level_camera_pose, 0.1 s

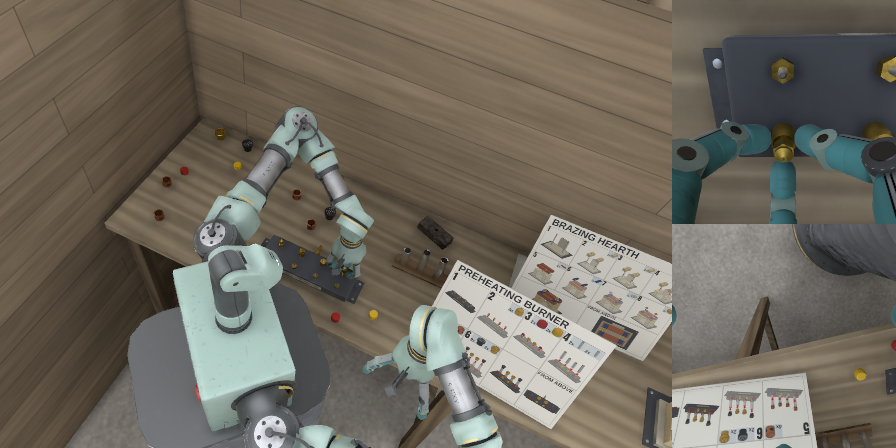R 257 1074 384, 0 100 0, -35 0 94, 142, tips 0 -82 147, 71 41 147, -71 41 147. L 159 1316 784, 0 100 0, -100 0 -7, 19, tips 0 17 146, 15 -10 147, -15 -10 147. Base. Camera 2232, 8 81 58, 99 -10 0
R564768346500600500465500594142t500500500i500500500m500500500 L540829446500600500400500493019t500500500i500500500m500500500 B500500500

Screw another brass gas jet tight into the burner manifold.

L540829446500600500425500433020t500500501
